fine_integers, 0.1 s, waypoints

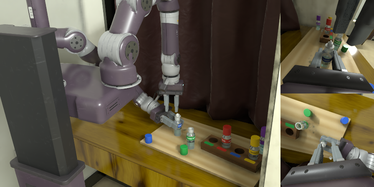R 348 -243 150, 0 0 -100, -25 97 0, 30. L 365 -263 67, -24 -93 -26, -97 25 0, 33. Base. Camera -734 -704 770, 79 44 -42, 46 -88 -6
34752,-24266,14995,3881,-31150,12,2975,36498,-26293,6677,11852,-15334,9044,3323,0,0,0

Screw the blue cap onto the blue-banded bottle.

33260,-22746,15007,10271,-29658,-1,3275,36482,-26309,6585,11910,-15383,9032,3147,-22,-32,-1
